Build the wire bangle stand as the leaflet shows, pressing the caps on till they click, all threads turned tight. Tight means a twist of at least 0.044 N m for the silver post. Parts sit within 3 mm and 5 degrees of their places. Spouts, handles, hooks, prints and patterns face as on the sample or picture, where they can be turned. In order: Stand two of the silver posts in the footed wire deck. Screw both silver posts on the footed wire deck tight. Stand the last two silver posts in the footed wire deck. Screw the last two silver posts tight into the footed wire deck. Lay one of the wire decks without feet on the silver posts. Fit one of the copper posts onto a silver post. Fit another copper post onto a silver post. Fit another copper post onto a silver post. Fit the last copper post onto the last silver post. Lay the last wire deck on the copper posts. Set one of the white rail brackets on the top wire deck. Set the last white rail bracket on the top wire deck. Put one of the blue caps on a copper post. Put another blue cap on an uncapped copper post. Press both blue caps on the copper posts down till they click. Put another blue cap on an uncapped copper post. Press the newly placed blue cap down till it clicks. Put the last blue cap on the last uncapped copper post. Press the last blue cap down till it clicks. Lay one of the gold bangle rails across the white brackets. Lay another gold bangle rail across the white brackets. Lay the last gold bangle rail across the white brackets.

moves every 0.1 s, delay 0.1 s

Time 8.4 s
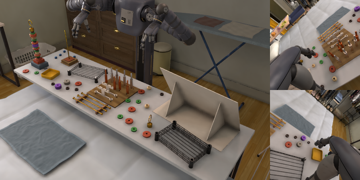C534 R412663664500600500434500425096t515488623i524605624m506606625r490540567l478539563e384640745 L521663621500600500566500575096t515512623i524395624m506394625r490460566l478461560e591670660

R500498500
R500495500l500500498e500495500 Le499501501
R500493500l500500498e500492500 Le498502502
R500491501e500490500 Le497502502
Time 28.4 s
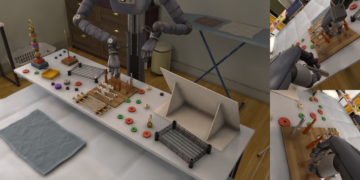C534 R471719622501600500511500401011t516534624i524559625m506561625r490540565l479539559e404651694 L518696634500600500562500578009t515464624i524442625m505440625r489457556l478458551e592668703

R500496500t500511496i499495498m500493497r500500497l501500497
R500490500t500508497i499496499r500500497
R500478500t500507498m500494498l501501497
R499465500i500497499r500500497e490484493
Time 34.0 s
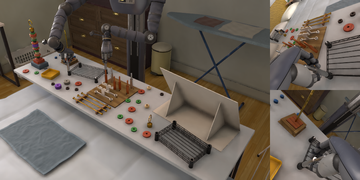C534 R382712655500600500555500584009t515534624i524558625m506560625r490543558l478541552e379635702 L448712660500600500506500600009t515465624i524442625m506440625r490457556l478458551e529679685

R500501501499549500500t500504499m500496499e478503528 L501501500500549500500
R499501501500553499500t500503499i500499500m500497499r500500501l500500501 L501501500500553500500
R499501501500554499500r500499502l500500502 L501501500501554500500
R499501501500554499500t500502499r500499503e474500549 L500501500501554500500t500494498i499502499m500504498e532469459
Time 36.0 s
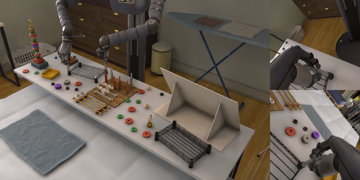C534 R383712655500600499472500404010t515534624i523558625m506560625r490543558l479541552e363642752 L448712660499600501524501403009t516466624i524442625m506441625r490457557l478459552e525644648

Rl500500501 L499500501500503500500t499492498
Ri500498500r500499501 Lt499490497i499503499
hold
Rt500504499l500499501 Ll500500499
Rt500502499i500499500m500497499 Lt499493498i499502499m500503499
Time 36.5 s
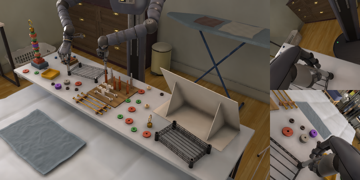C534 R383712655500600500471500404010t515534625i524558625m506560625r490542559l478541553e363643752 L448712660499600501522501402009t516466624i524442625m506441624r490457556l478458551e524644648

Rt500501500m500499500l501500500 L500500500500499500500t500498500i500501500m500501500l501500500
R500501501500498500500t500499500i500501500m500501500l500501499 L499500500500497500500t500501500i500499500m500499500l500500501
R500501501500492500500t500498500i500503500m500502500 L499500500499492500500t500502500i500498500m500498500
R500501500500486500500t500497500i500504500m500503500 L499500500499486500500t500503500i500496500m500497500
R500501500500478500500t500495500i500505500m500504500 L500500500500478500500t500504500i500495500m500496500
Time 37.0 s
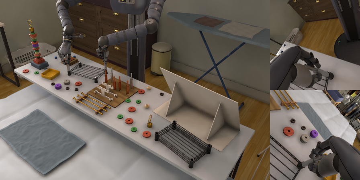C534 R383712655500600500478500402013t515533625i524560625m506562626r490542559l478541553e362641752 L448712660500600500529500404013t516467624i524440625m506439625r490457556l478458552e527644648

R500500501500472500500i500505500m500505500r500500502l500500502 L501501500500472500500e527502496
R499499500500469500500t500497500m500503500r500498503l501498505 L501501501500468500500t499503500i500497500r500501502l501501502
R499499500500469500500m500501500r500497504 L501500501501468500500m500499500r500501504l501502503
R499499500500469500500r500498503l500500503 L501499501501470500500m500499500r500503505l501503504
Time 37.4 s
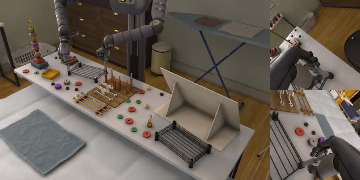C534 R383713655500600500518500402022t515528625i524565625m506567626r490540561l478540556e359634750 L448713660500600500566500425021t516471624i524436625m506436625r490458557l478459553e539646647

R499499500500470500500m500499500r500500502l500500502 L500500500500471500500r500502506l501502503
R500500500500469500500r500500502 L500500500500470500500r500500504l501501503e520505503
R500500500500465499500r500500502l501499502 L501501501500466500500r500499504
R500499500499462499500r500500502 L501500501500462500500r500500502l500500502
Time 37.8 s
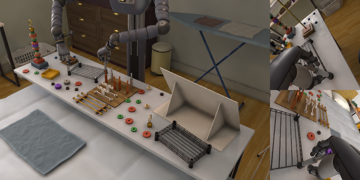C534 R382713655499600500559501419022t515528625i524565625m506566626r490539564l478540558e360635745 L448713660500600500592500460022t515472624i524435625m506435625r490459563l479462557e547647648

R501498499499459500500r500501501 L500500501500459500500r500500502
R500500499500455500500r500501501 L499500501500455500500r500501501l500500501
R499500499500451500500e515505455 L499500500500452500500l500499501
R500500499500449500500 L499499499500448500500
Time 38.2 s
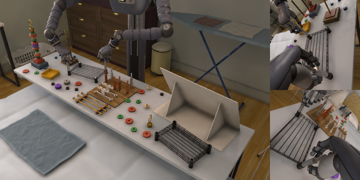C534 R382713655500600500595500469022t515528625i524565625m506566626r490540566l479539559e365639730 L448713661500600501598500521022t515472624i524435625m506435625r490460566l479462558e551659657

R500500499500447501500 L499499499500446500500
R500500499500446501500e524495449 L499500500500446499500
R499500499501450501500 L500500500499450499500
R499500499501461501500 L500500500499460499500
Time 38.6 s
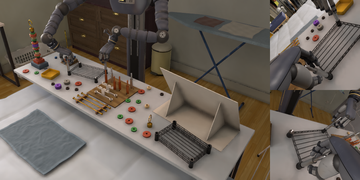C534 R382712654501600499590500544022t515528625i524565625m506566626r490540566l479539559e374638710 L448712660499600501556500583022t515472624i524435625m506435625r490460566l478461559e541673673

R499500500501473501500 L500501500500472499500
R499500500500486501500 L500501501500486499500
hold
hold
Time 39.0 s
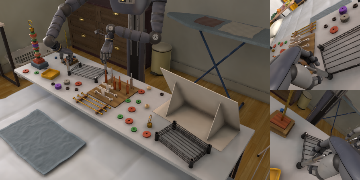C534 R382712654501600500571500571022t515528625i524565625m506566626r490540566l479539559e378637705 L447712660499600500525500597022t515472624i524435625m506435625r490460566l478461559e535676678

hold
R500500500500501501500t500506500i500495500m500494500 L500500500500501499500t500495500i500505500m500504500
R500500501500503501500 L500500500500503499500
R500500502500507500500i500495500 L500500500500507500500t500495500
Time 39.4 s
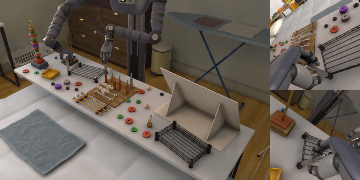C534 R382712654500600500571500570018t515530625i524563625m506563626r490540566l479539559e377637706 L448712660500600500527500596018t515470625i524437625m506437625r490460566l478461559e535676678

R500500502500515500500t500510497i499496499m500495498r500500499l500500499 L501500500500514500500t500496499i499502500e514494488
R499500502500530500500t500501500i500499500m500499500r499500500l500499500e485501521 L501500500500530500500t501485495i498507498m500506498r500499498l500500499
R500500502500544500500t500501500m500499499 L501500499500544500500t502476491i498511496m500511496r500500497l501500497
R501500501500552500500r500500501l500500501 L501500499500551501500t502477490i498511495m500511495
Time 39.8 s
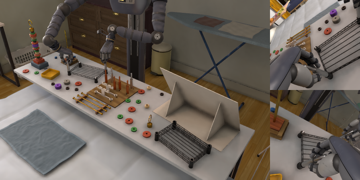C534 R382712655500600500590500544012t515534624i524560625m506561626r490540565l479539559e372638715 L448713660500600500556500583009t516465624i523441625m506439625r490460565l478461559e544671670

R500500501500554500500m500498499e475499550 L501499500500552501500t501478491i498510496r500500497e527466462
R500500501499554499500 L500499500500552501500t501481493i498508497m499509496r500500497l501500498
R501500501499553499500t501502499 L500500500501552500500t500483493l500500498
R501500501499549500500 L500499499501547500500t500484494i499507498m500508497r500500497l500500498
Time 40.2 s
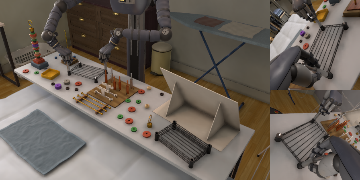C534 R382713655499600500595501468012t514533625i524560625m506561625r490540566l479539560e363637735 L448713660500600500597500522008t516464624i523442624m506440624r491460561l479461555e551656654

R501500501499544500500e488487533 L500499499501542501500t500486495i500506498m500507497l500500498
R501500501499539500500t501502499m500498499 L499499499501538501500t500488496m500506498r499500497l500499498
R501500500500535500500t501503500 L499500499501534501500t499489497i499505499r499499498l500499498
R501500500500531499500m500497499 L499499499500531501500t499490497i499504499m500505498
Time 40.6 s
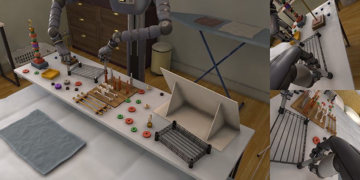C534 R382713655499600500559501419012t515533624i524560625m506561625r490540566l479539560e359632746 L448713660500600500593500463008t516464624i524442625m506440625r490460558l479460553e546645646

R502500500499529499500e499500512 L499499500500529501500t499491497i499503499m500504498r500499499l500499499
R502501500499530500500e504512514 L499500500500530500500t499493498i499502499m500503499r500499499l500499499
R502500500500532500500t501503499e508522515 L498500500500531500500t498495498i500501499m501502499
R502500500500532500500e513531514 L498500500500532500500r500498499
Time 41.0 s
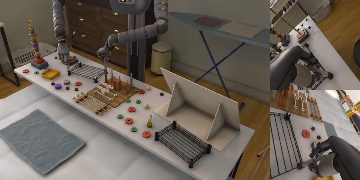C534 R383712655500600500519500402012t515533625i524560625m506560625r490540566l479539560e360636751 L448713660500600500569500427009t516465624i523442625m506440625r490459557l478459552e537644646

R502501499500536500500m500497499 L499500500500536500500t498494498
R501501499500544500500e520537502 L499500500500543500500t499490497i499503499m500504498
R501500499500545500500t502503499 L498499501500543500500t500485495i498506498m499507497
R501500499500537500500t502504499 L498499501500535499500t500484494i498507498m499508497
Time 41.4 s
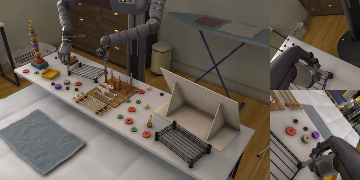C534 R383713655500600500463500407012t514533625i524560625m506560625r490540566l479539560e367650753 L448713659499600500520500402009t516465624i524442625m507439625r490457556l478459551e521642648

R501500499500524500500m500496499 L499499501500524499500
R502500500500512500500
L499499501500503500500t499486496
Lt499489496i499506498m500507497
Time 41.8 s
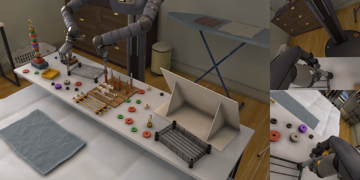C534 R383712655500600499437499422011t515534624i524560625m507560626r490540566l479539560e371655751 L448713659500600500492500400008t516464623i523441625m506439625r490457556l478459551e515641650

Lt498491497i499505498m500506497
R501501500501499500500t501497499i500506500m499502498 Lt499495498i500502499m500503498
R501501500501498500500t501496499m499503498 L499500501500499500500t500499500i500501500m500501500
R501500500501495500500t501495499i500505500m499504498 L499500501500496500500t500501500i500499500m500499500
